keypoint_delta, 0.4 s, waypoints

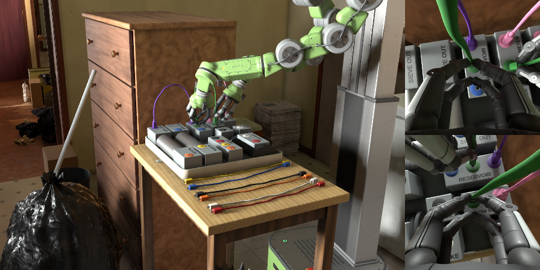R 75 520 1831, -51 85 -14, -27 0 96, 1, tips 19 -7 146, 18 10 146, -18 5 146, -18 -5 145. L -18 520 1788, -16 85 50, 96 2 27, 2, tips 18 8 146, 18 -10 146, -18 -4 145, -18 6 146. Base. Camera 636, 0 31 95, 100 0 0

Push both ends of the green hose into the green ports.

R498519501511507507514508498t500518491i500474485m500476486r500524486 L502519504500507487508507489t500482490i500526486m500523485r500476486 B500500500
